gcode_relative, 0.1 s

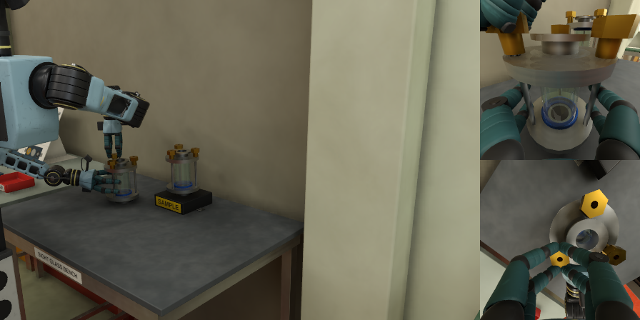R 498 56 173, 0 0 -100, -80 -61 0, 0, tips 19 -8 129, 19 5 129, -19 8 130, -19 -6 129. L 469 23 74, 62 -77 -17, -78 -63 0, 84, tips 19 50 132, 19 -51 132, -19 -51 132, -19 50 132. Base. Camera -738 -1191 617, 84 48 -27, 50 -87 0

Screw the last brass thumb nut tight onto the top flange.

T1 G91 G1 X0.0 Y0.0 Z0.0 A0.1 B-0.2 C-12.1 S0.0
T2 G91 G1 X0.0 Y0.0 Z0.0 A0.0 B0.0 C0.0 S69.3
